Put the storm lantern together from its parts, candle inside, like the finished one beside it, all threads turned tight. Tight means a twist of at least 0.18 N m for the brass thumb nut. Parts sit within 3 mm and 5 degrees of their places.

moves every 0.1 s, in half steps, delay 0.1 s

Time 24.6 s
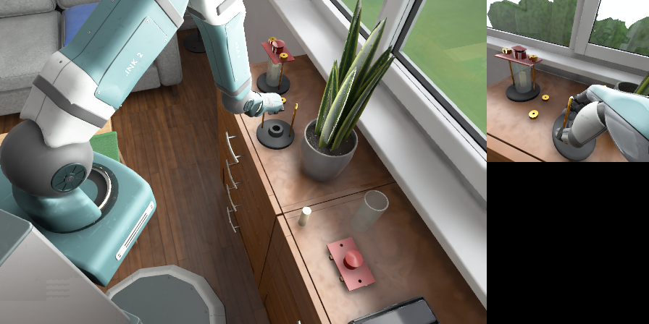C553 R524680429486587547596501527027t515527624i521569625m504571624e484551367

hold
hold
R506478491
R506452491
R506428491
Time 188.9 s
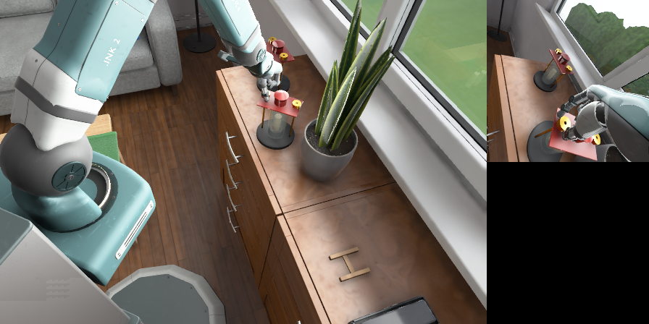C553 R525663430499600498563502577001t501534625i529558626m507543570e475538361

Ri496495498
Rt509504499i495495498
Rt510504499i494496498
Rt511505498i494495497
Rt511506498i493495497
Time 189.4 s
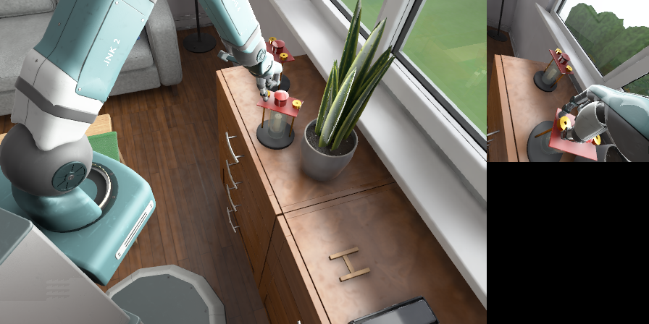C553 R525663430499600498563502577005t504532624i525560626m507543570e475538361

Rt511507498i494493498
Ri495492498
Rt508509498
Rt502497500i498502500
Rt501495500i499505500
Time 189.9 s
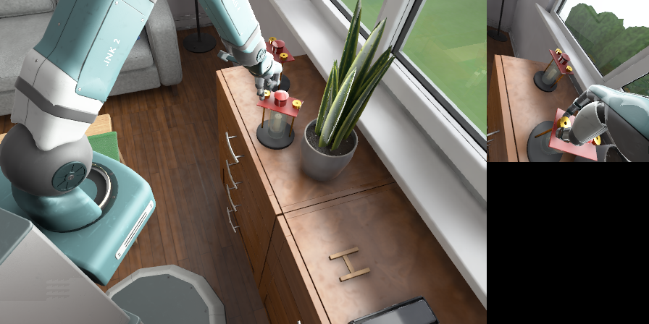C553 R525663430499600498563502577010t514529625i516564626m507543570e475538361

Rt499495500i502505500
Rt494498500i507502500
Rt487502500i512498500
Rt485506500i514494500
Rt489508499i510492499
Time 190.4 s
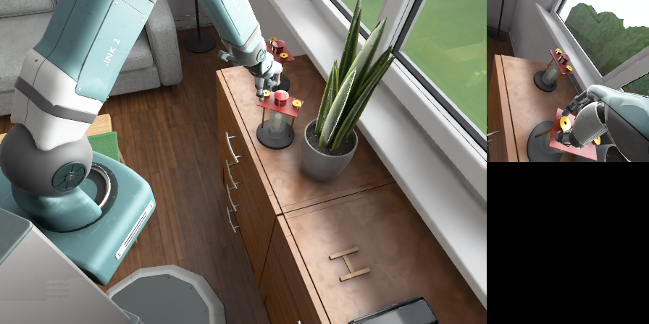C553 R525663430499600498563502577016t509525625i522568626m507543570e475538361

Rt498509500i503492499
Rt504510499i496490498
Rt508510499i494490498
Rt508506500i495494499
Ri496495498
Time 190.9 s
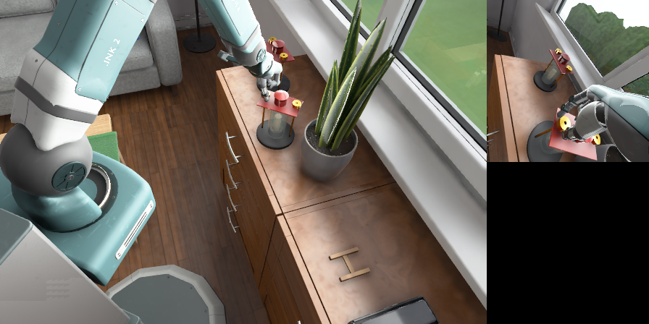C553 R525663430499600498563502577001t501534624i529558626m507543570e475538361

Rt508505499i495495498
Rt509505499i495495498
Rt511505498i494495497
Rt512505498i494495497
Rt512507498i494494498
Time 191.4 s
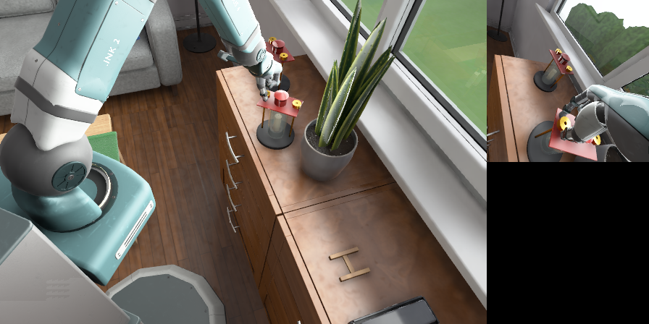C553 R525663430499600498563502577005t505531625i524561626m507543570e475538361

Rt510508498i495493498
Rt508509498
Rt503498500i497501500
Rt502495500i498504500
Ri500505500
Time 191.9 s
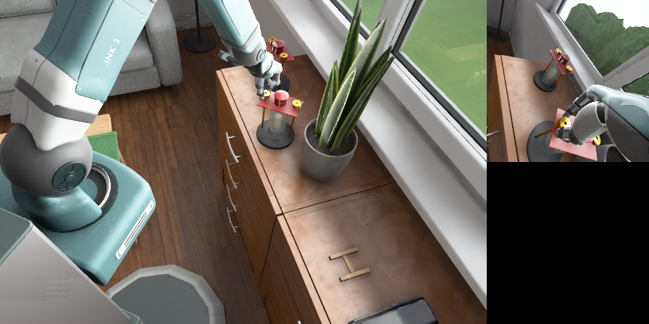C553 R525663430499600498563502577010t514529625i516564626m507543570e475538361

Rt496497500i504503500
Rt489501500i510499500
Rt485505500i514495500
Rt487507499i513493499
Rt494508499i506493499
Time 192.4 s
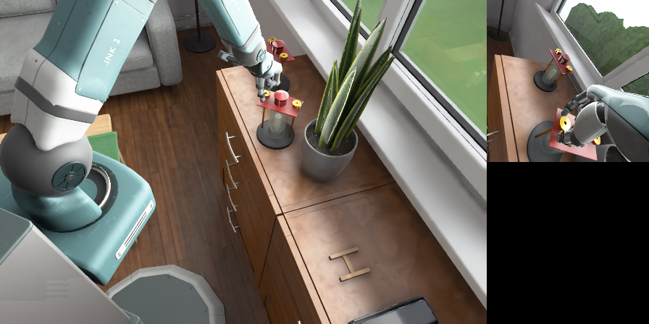C553 R525663430499600498563502577014t505526625i525567626m507543570e475538361

Rt502509499i498491498
Rt507510499i494490498
Rt509507500
Rt508505500
Rt508505500i496495499
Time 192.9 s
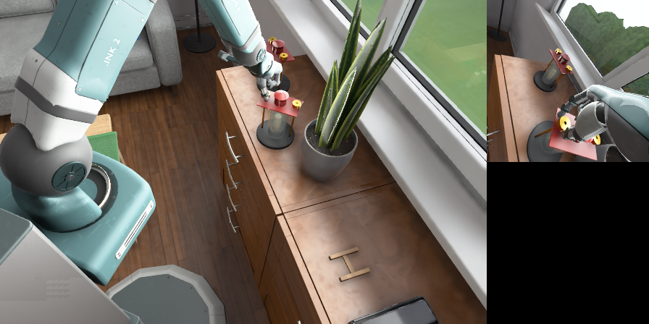C553 R525663430499600498563502577001t502534624i528558625m507543570e475538361

Rt509505499i495495498
Rt510504499i494496498
Rt511505498i493495497
Rt511506498i493495498
Rt511507498i494493498
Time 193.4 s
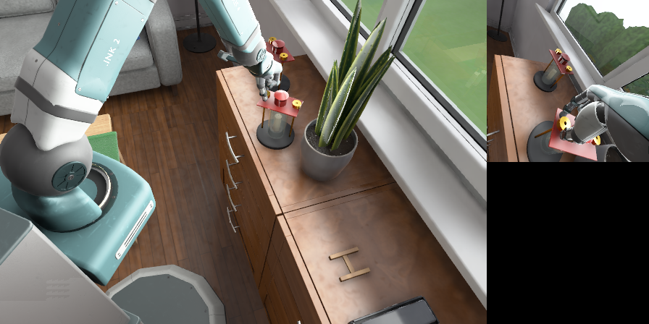C553 R525663430499600498563502577006t506531624i523561626m507543570e475538361

Rt510508498i496492498
Rt505499500i497501500
Rt503497500i499503500
Rt501495500i500505500
Rt498496500i502504500
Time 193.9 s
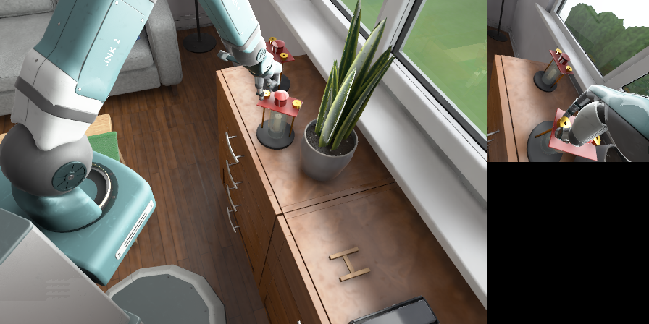C553 R525663430499600498563502577012t515528625i515565626m507543570e475538361

Rt492499500i508501500
Rt486503500i512496500
Rt485507500i514493500
Rt491508499i509492499
Rt499509500i501492499
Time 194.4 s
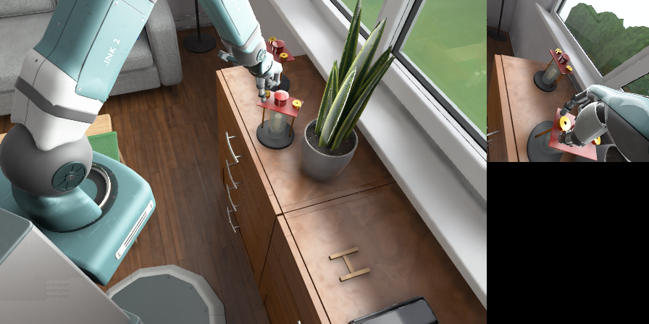C553 R525663430499600498563502577012t503527625i527565626m507543570e475538361

Rt506510499i496490498
Rt508510499i494490498
Rt508505499i496494498
Ri496495498
Rt509504499i495495498
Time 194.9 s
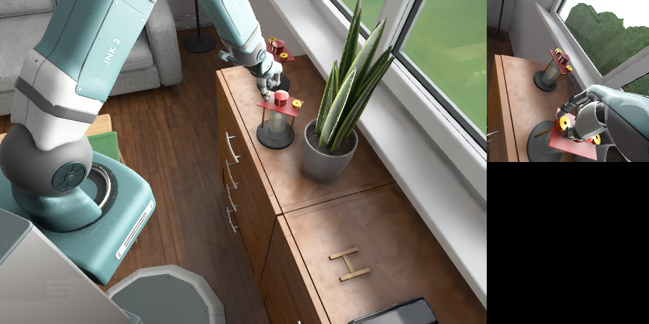C553 R525663430499600498563502577001t502534624i528557626m507543570e475538361

Rt510505499i494496498
Rt511505499i494496498
Rt511506498i493495497
Rt511507498i494494497
Rt510508498i495493498
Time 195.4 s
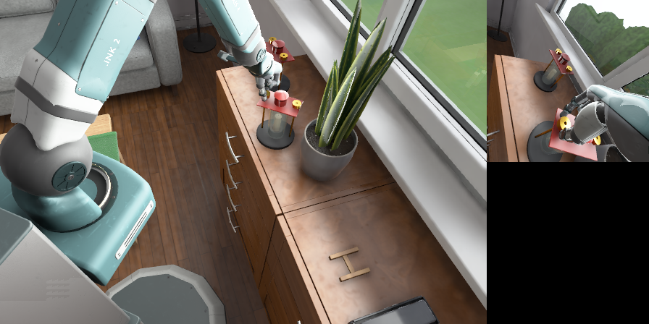C553 R525663430499600498563502577007t508530625i522562626m507543570e475538361

Rt508509498i497492498
Rt503498500i497502500
Rt502495500i499504500
Rt500495500i501504500
Rt495497500i506503500
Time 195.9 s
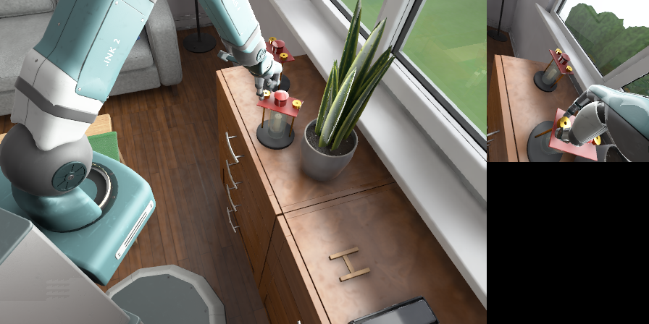C553 R525663430499600498563502577012t515527625i515566626m507543570e475538361

Rt488501500i511499500
Rt485506500i514495500
Rt488508500i511492500
Rt496509499i504492499
Rt503510499i497491498
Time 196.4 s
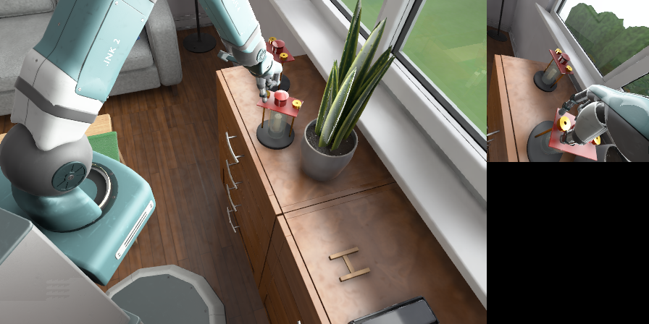C553 R525663430499600498563502577010t500528625i530564626m507543570e475538361

Rt507510499i494490498
Rt508506500i495493499
Rt508505500
Rt509505499i496495498
Rt509504499i495495498
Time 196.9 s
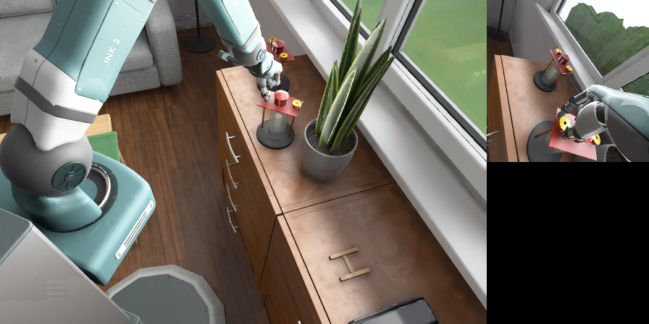C553 R525663430499600498563502577002t502534625i527558626m507543570e475538361

Rt510505498i494496497
R506502491t511505498i493495497
Rt512506498i494494497
Rt511507498i495493498
Rt509509498i497492498
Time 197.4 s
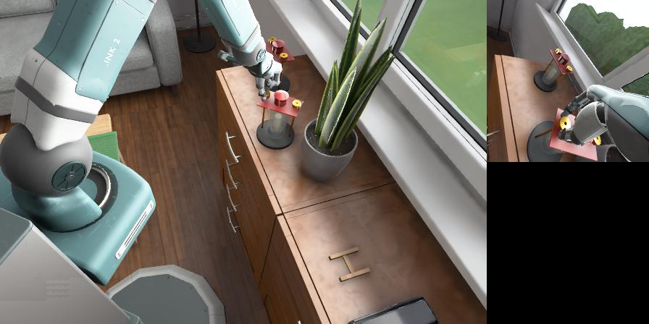C553 R525663430499600498563502577008t509529624i520563626m507543570e475538361

Rt504499500i497501500
Rt502496500i498504500
Rt501495500i499505500
Rt497496500i503503500
Rt491500500i509500500
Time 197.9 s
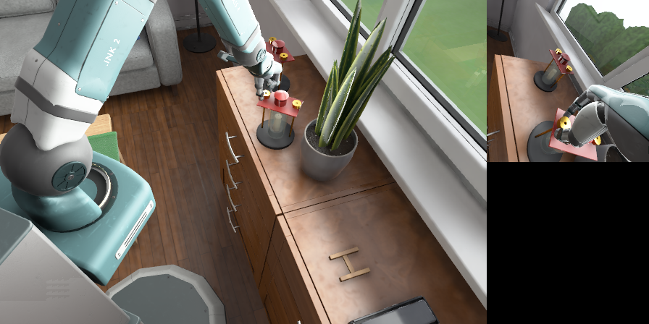C553 R525663430499600498563502577014t515526625i515567626m507543570e475538361

Rt486504500i514496500
Rt486507500i513493500
Rt492508499i507492499
Rt500509500i500491499
Rt506510499i495490498
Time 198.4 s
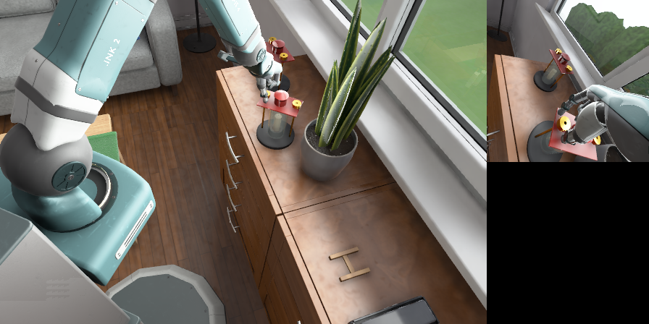C553 R525663430499600498563502577008t499530625i531562626m507543570e475538361

Rt507510499i494491498
Rt508505499i496495498
Rt508504500i496495498
Rt509504499i495495498
Rt510504499i494496498
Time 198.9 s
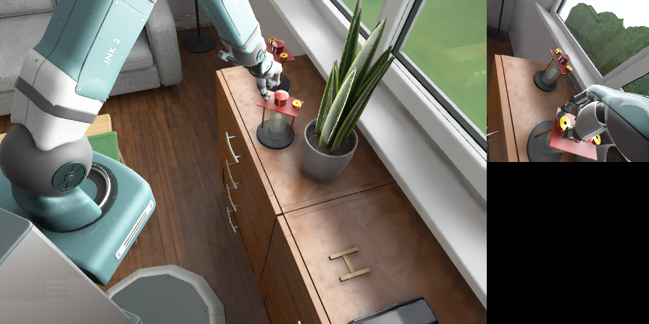C553 R525663430499600498563502577002t502534624i527558626m507543570e475538361

Rt511505498i494495497
Rt511506498i494495497
Rt511507498i494493498
Rt510508498
Ri497492498
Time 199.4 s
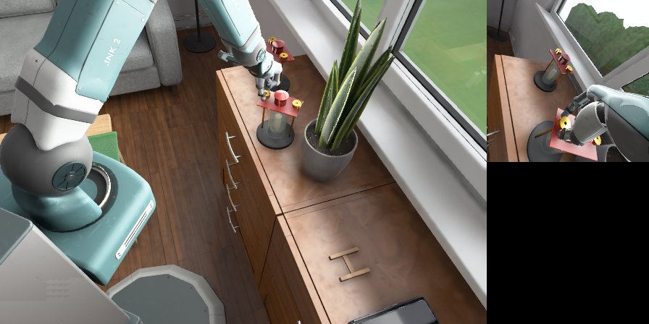C553 R525663430499600498563502577009t510529624i519563626m507543570e475538361

Rt503497500i498502500
Rt501495500i499505500
Rt498495500i501505500
Rt493498500i507502500
Rt487502500i512498500
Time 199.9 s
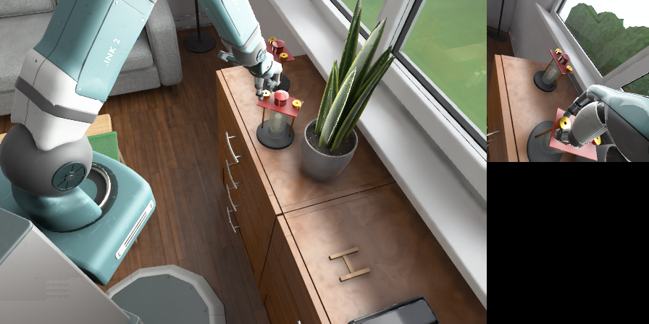C553 R525663430499600498563502577015t515525625i515568626m507543570e475538361

Rt485506500i514494500
Rt490508500i510492500
Rt498509500i503492499
Rt505510499i497490498
Rt508510499i494490497
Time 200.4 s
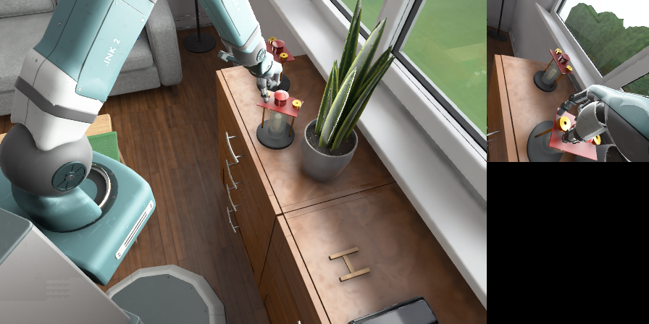C553 R525663430499600498563502577006t499531625i531561626m507543570e475538361

Rt508506499i495494498
hold
Rt508505499i495495498
Rt509505499i494495498
Rt511505499i494496498
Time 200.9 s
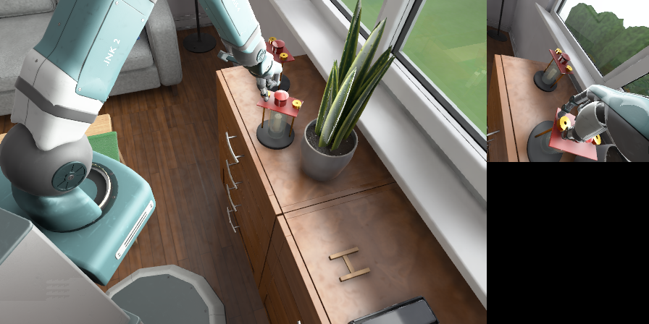C553 R525663430499600498563502577002t503533624i527558626m507543570e475538361

Rt511506498i494495497
Rt511507498i494494498
Rt511508498i495493498
hold
Rt504498500i497501500
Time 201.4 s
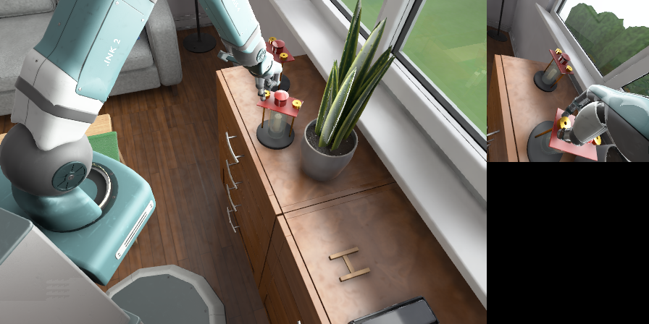C553 R525663430499600498563502577009t511529625i518564626m507543570e475538361

Rt502495500i499504500
Rt500495500i499505500
Rt496497499i504503499
Rt489501500i510499500
Rt485505500i514495500
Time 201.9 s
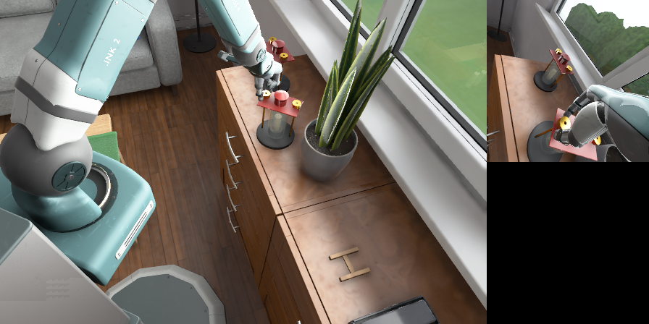C553 R525663430499600498563502577016t514524625i516568626m507543570e475538361

Rt487507500i513493500
Rt494508499i506492499
Rt502509499i498491498
Rt507510499i494490498
Rt509507500
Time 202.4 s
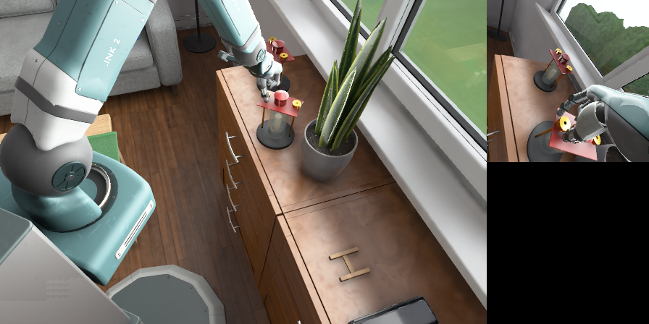C553 R525663430499600498563502577003t500533624i530559625m507543570e475538361

Rt508505500i496495499
Ri496495498
Rt509505499i495495498
Rt510505499i494496498
Rt511505498i494495497
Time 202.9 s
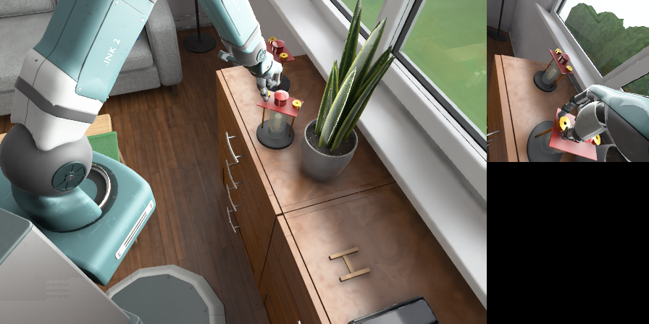C553 R525663430499600498563502577003t503533625i526559626m507543570e475538361

Rt512506498i494494497
Rt511507498i495493498
Rt509508498i495492498
Rt505499500i496501500
Rt503497500i498503500
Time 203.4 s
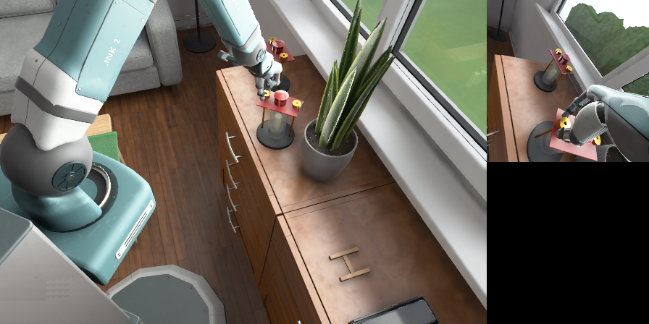C553 R525663430499600498563502577009t513529625i517564626m507543570e475538361

Rt501495500i499505500
Rt498496500i502504500
Rt492499500i508501500
Rt486503500i513497500
Rt485507500i514493500
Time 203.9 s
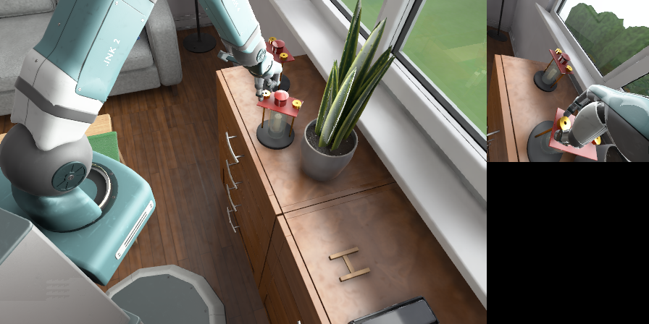C553 R525663430499600498563502577017t513524625i518568626m507543570e475538361

Rt491508499i509492499
Rt499509499i501491499
Rt506510499i496490498
Rt508510499i494490498
Rt508506500i496494498
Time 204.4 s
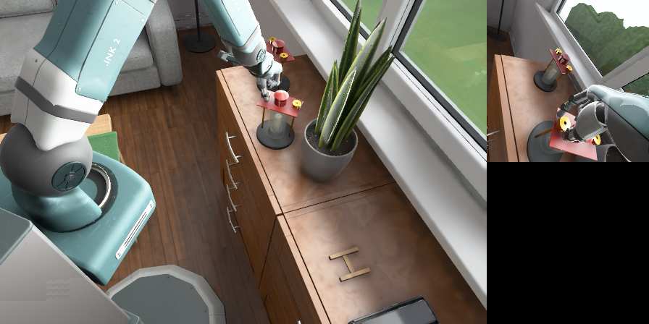C553 R525663430499600498563502577001t501534624i529558625m507543570e475538361

Rt508505500i496495498
Rt509504499i495495498
Rt510504499i494496498
Rt511505498i494496497
R506502491t511506498i494495497
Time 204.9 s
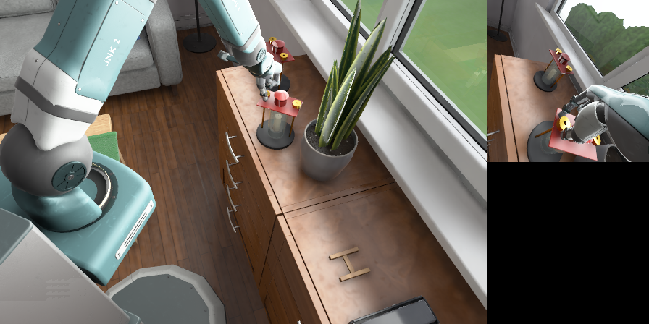C553 R525663430499600498563502577005t505531624i524560626m507543570e475538361

Rt511507498i494494498
Rt510508498i495493498
Ri496492498
Rt503498500i497502500
Rt502495500i499505500
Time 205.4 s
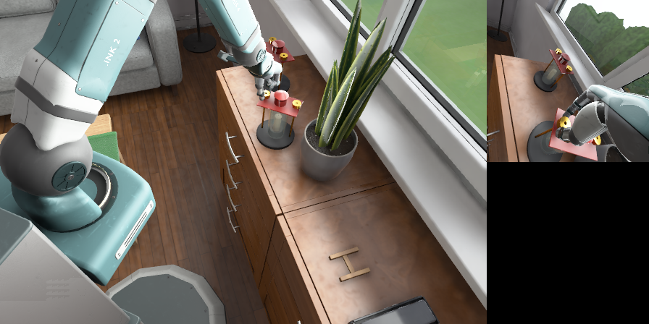C553 R525663430499600498563502577010t514529625i516564626m507543570e475538361

Rt500495500
Rt495497500i506502500
Rt488501500i511498500
Rt485506500i514494500
Rt488508500i511493500
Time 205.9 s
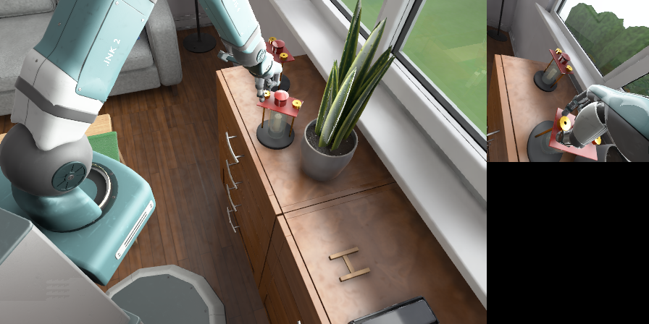C553 R525663430499600498563502577015t507525625i523567626m507543570e475538361

Rt496509499i505492499
Rt504510499i498491498
Rt507510499i494490498
Rt508506500
Rt508505500i496495499
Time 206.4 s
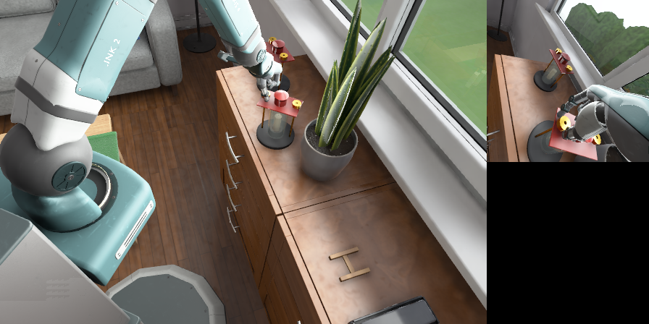C553 R525663430499600498563502577001t501535624i529558626m507543570e475538361

Rt508505499i495495498
Rt509505499
Rt510505498i494495497
Rt512505498i494495497
Rt512506498i494494497
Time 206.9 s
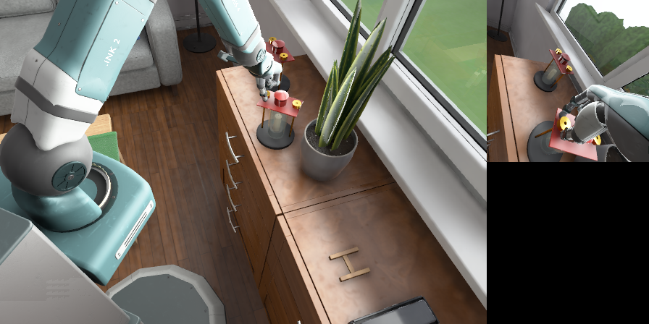C553 R525663430499600498563502577006t505531624i524561626m507543570e475538361

Rt511507498i494493498
hold
Rt504499500i496501500
Rt502496500i498504500
Rt501495500i499505500
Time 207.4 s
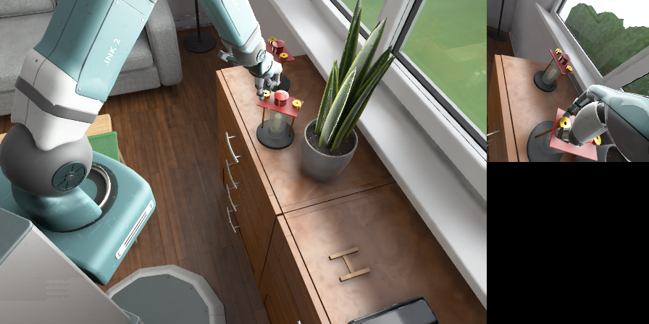C553 R525663430499600498563502577011t515528624i515565626m507543570e475538361

Rt497496500i503503500
Rt491500500i509500500
Rt486504500i514496500
Rt486507500i514493500
Rt492508500i507492500
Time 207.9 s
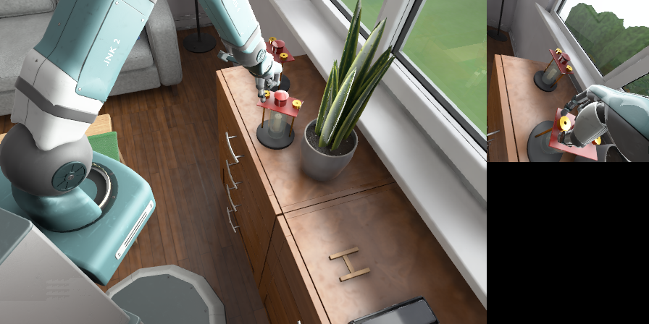C553 R525663430499600498563502577013t504526625i526566626m507543570e475538361

Rt501509500i500491499
Rt507511499i495490497
Rt508510499i494491497
Rt508505499i496494498
Ri496495498
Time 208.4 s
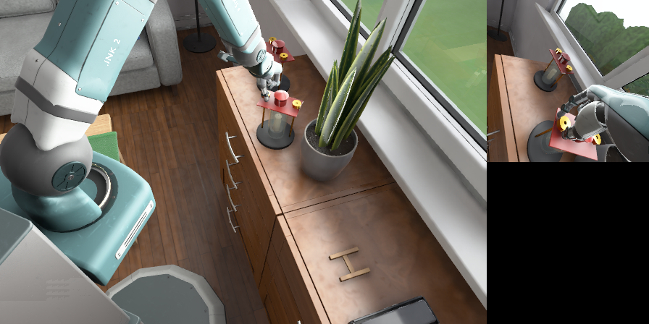C553 R525663430499600498563502577001t502535625i528558626m507543570e475538361

Rt509504499i495495498
Rt510504499i494496498
Rt511505499i494495498
Rt511506498i494495497
Rt511507498i494493498
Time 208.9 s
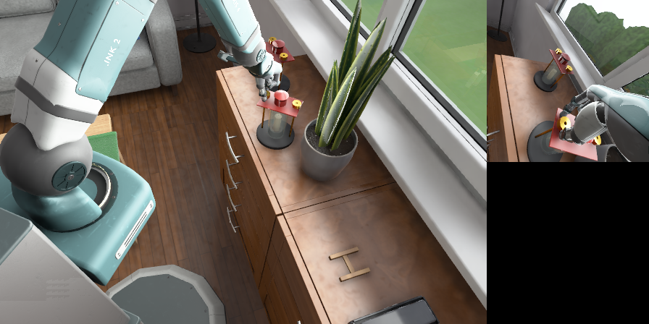C553 R525663430499600498563502577007t507530625i523562626m507543570e475538361

Ri495493498
Rt508509498
Rt503497500i498502500
Rt501495500i499505500
Rt499495500i501505500
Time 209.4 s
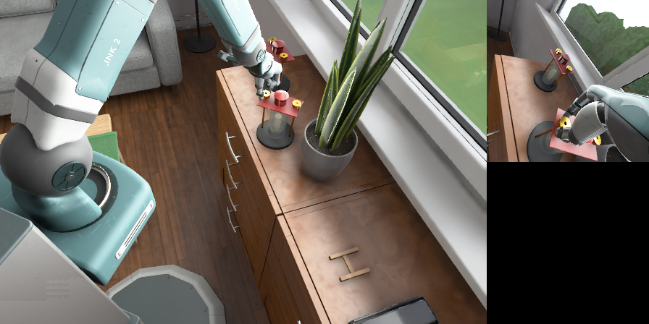C553 R525663430499600498563502577011t515528625i516565626m507543570e475538361

Rt493498500i506502500
Rt487502500i512498500
Rt485506500i514494500
Rt489508499i510492499
Rt498509499i503492499
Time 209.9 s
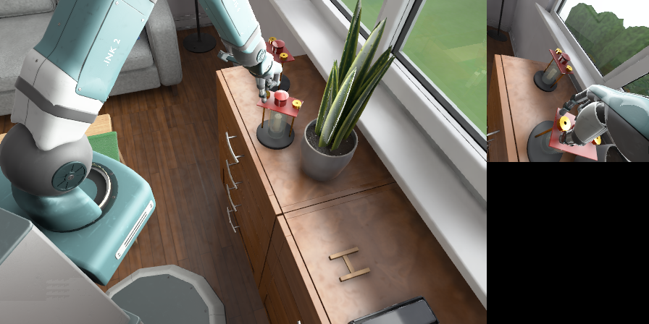C553 R525663430499600498563502577012t501527625i529565626m507543570e475538361

Rt505510499i497490498
Rt508510499i494490498
Rt508506500i495494498
hold
Rt508505499i495495498
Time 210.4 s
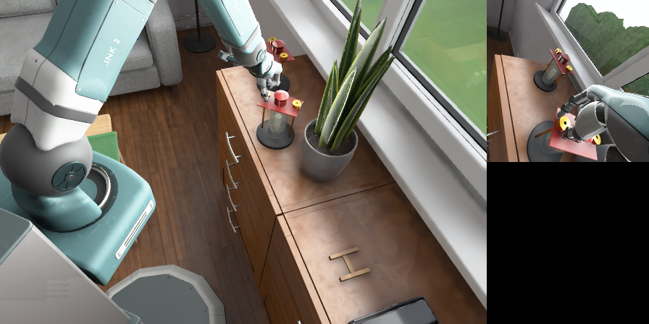C553 R525663430499600498563502577002t502534624i528558626m507543570e475538361

Rt510505499i495495498
Rt511505499i494496498
Rt511505498i493495497
Rt511506498
Rt511508498i495493498
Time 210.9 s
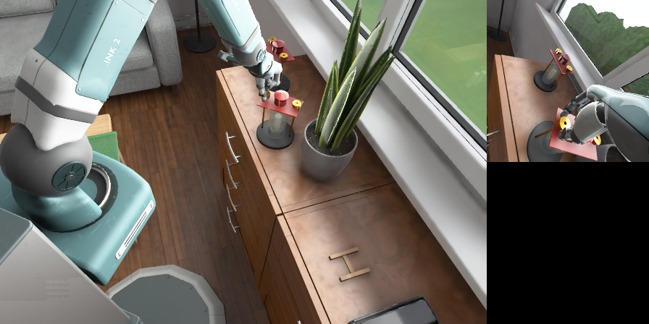C553 R525663430499600498563502577008t508530625i521563626m507543570e475538361

Ri497492498
Rt504498500i497501500
Rt502495500i499504500
Rt500495500i499505500
Rt496497500i504503500
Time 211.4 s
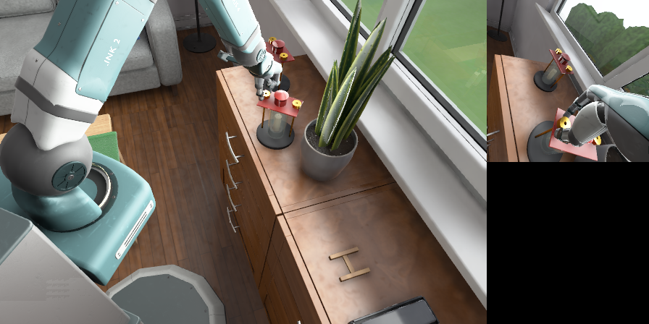C553 R525663430499600498563502577014t515526625i515566626m507543570e475538361

Rt489501500i510499500
Rt485505500i514495500
Rt487507500i513493500
Rt494508499i506492499
Rt502510499i498491498
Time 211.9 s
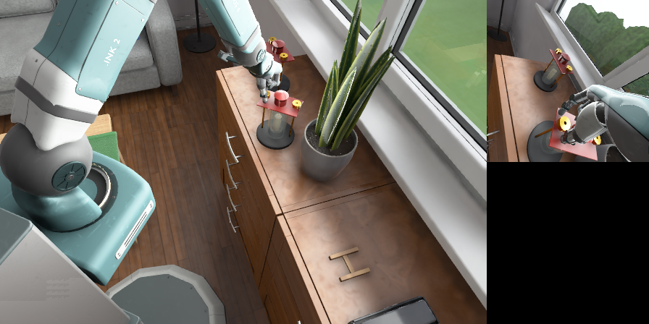C553 R525663430499600498563502577009t500529625i531563626m507543570e475538361

Rt507511499i494490498
Rt509507500
Rt508505500i496494499
Rt508505499i496495498
Rt509504499i495495498
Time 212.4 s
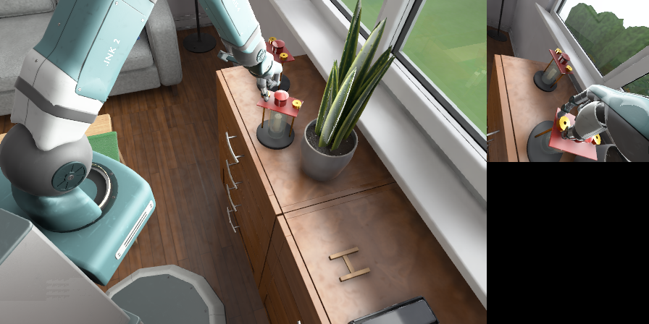C553 R525663430499600498563502577002t502534625i528558626m507543570e475538361

Rt510505498i494496497
Rt511505498i493495497
R506502491t512506498i494495498
Rt511507498i495493498
Rt509508498i496492498
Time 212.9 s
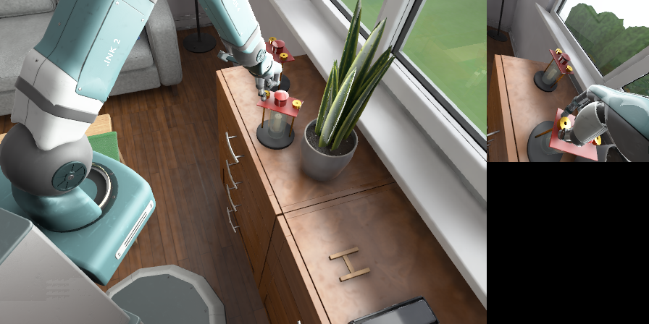C553 R525663430499600498563502577009t510529624i520563626m507543570e475538361

Rt504499500i496501500
Rt503497500i498503500
Rt501495500i499505500
Rt498496500i502504500
Rt492499500i508501500
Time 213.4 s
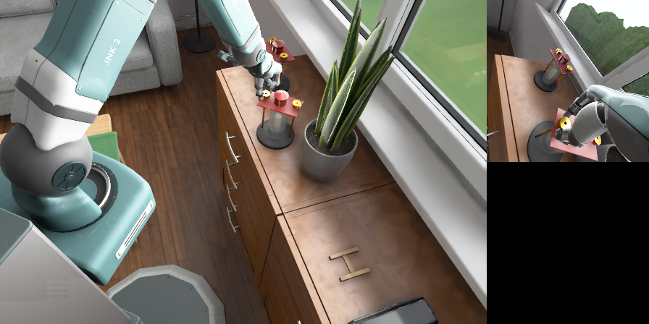C553 R525663430499600498563502577015t515525624i515567626m507543570e475538361

Rt486503500i513496500
Rt486507500i514493500
Rt491508500i509493500
Rt499509500i501492499
Rt505510499i495490498
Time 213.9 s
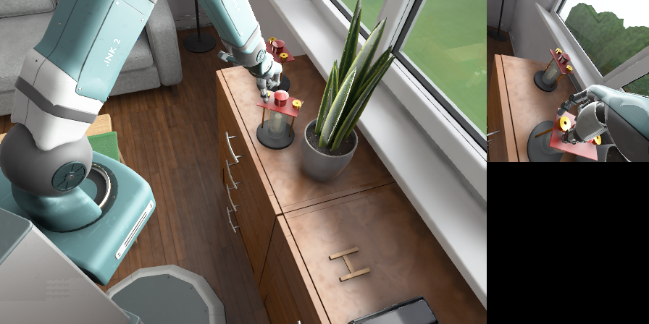C553 R525663430499600498563502577007t499531625i531562626m507543570e476538361

Rt508510499i494490497
Rt508505499i496494498
Rt508505499i496495498
Rt509504499i496495498
Rt510505499i495496498
